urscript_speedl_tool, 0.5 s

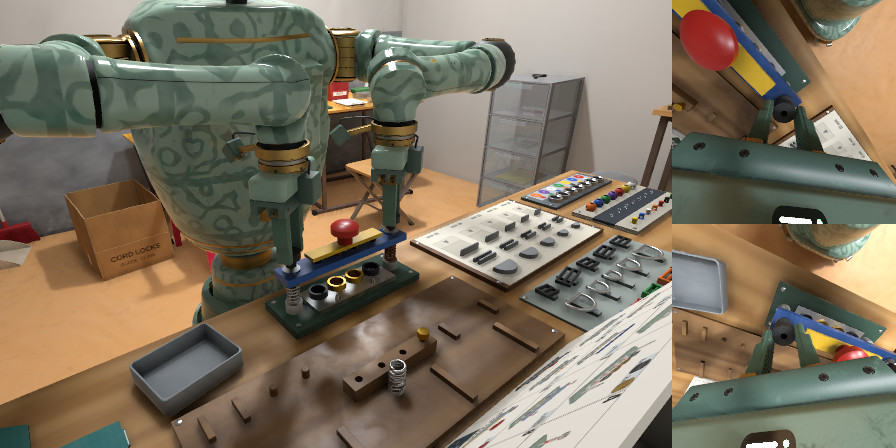R -71 281 518, 0 100 0, 30 0 95, 28. L 85 283 637, 0 100 0, 29 0 96, 29. Base. Camera 1199, -1 43 90, 100 2 0

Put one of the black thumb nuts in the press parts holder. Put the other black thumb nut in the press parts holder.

speedl(in_tool([0.002, -0.001, 0.000, 0.00, 0.00, -2.08]), a=5) # right
rq_move(255) # right
speedl(in_tool([0.000, -0.001, -0.002, -0.01, 0.01, -2.07]), a=5) # left
rq_move(255) # left
set_base([0.000, 0.000, 0.000])
